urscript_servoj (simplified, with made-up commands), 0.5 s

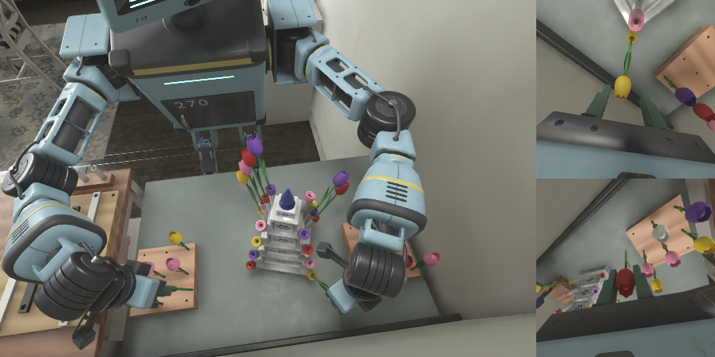R joints 104 20 -66 66 -95 101 65, 596 -124 263, -10 18 -98, -36 -92 -13, 27. L joints 114 30 -94 58 91 -84 54, 653 278 218, 4 -1 -100, -44 90 -3, 52. Torso joints 432. Base. Camera 719 117 853, -53 3 -85, 12 99 -3
right: servoj([1.8091, 0.3496, -1.1581, 1.1536, -1.6647, 1.7666, 1.1414])
right: rq_move(193)
left: servoj([1.9859, 0.5301, -1.6385, 1.0094, 1.5937, -1.4707, 0.9381])
left: rq_move(135)
set_torso([0.432])
set_base([0.000, 0.000, 0.0000])

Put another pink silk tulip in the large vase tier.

right: servoj([1.7689, 0.2515, -1.0319, 0.8772, -1.4698, 1.7579, 1.0287])
right: rq_move(195)
left: servoj([2.0305, 0.7254, -1.6566, 1.1912, 1.4599, -1.4972, 1.2004])
set_base([0.000, 0.000, 0.0002])
